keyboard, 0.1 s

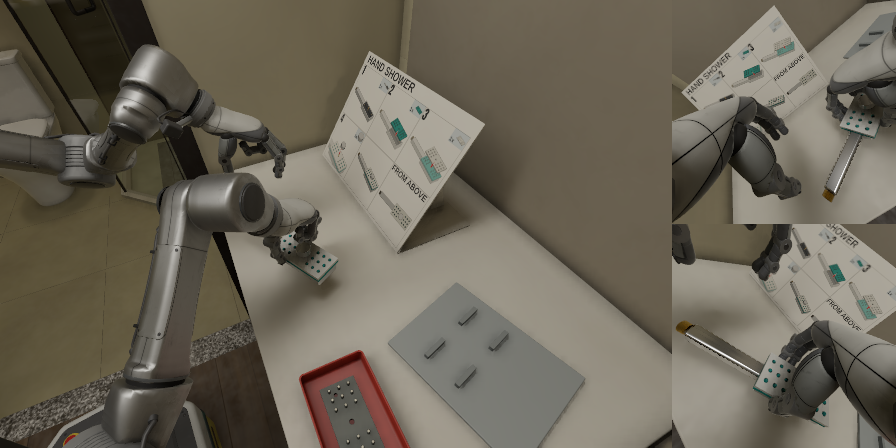R -106 487 432, -5 100 4, 63 0 78, 52, tips 13 15 134, 26 83 135, 7 83 136, -11 47 60. L -181 404 551, 0 100 0, -94 0 -34, 69, tips 12 -8 134, 25 -93 135, 7 -93 135, -11 -43 71. Base. Camera 565, -4 71 71, 100 5 0

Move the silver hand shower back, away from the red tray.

R> x15 B 2 -1 0.0
